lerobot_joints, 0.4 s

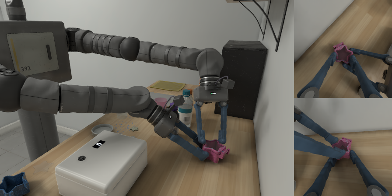R joints 78 3 -98 62 -162 50 58, 782 101 22, 78 27 -56, 32 -95 -1, 46. L joints 85 5 -74 13 -108 84 -73, 803 127 52, 25 -41 -88, -80 -60 5, 47. Camera 920 -419 385, -51 78 -35, 84 55 0
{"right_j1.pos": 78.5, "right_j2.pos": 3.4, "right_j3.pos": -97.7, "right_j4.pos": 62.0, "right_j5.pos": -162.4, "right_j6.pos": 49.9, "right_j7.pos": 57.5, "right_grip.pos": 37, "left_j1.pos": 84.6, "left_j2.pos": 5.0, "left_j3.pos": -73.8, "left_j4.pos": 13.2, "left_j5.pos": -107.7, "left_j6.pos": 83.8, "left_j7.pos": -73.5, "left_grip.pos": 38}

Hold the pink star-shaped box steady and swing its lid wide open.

{"right_j1.pos": 78.1, "right_j2.pos": 3.6, "right_j3.pos": -98.0, "right_j4.pos": 61.9, "right_j5.pos": -162.2, "right_j6.pos": 50.1, "right_j7.pos": 57.3, "right_grip.pos": 26, "left_j1.pos": 83.6, "left_j2.pos": 8.0, "left_j3.pos": -67.6, "left_j4.pos": 11.6, "left_j5.pos": -100.0, "left_j6.pos": 84.2, "left_j7.pos": -76.6, "left_grip.pos": 26}
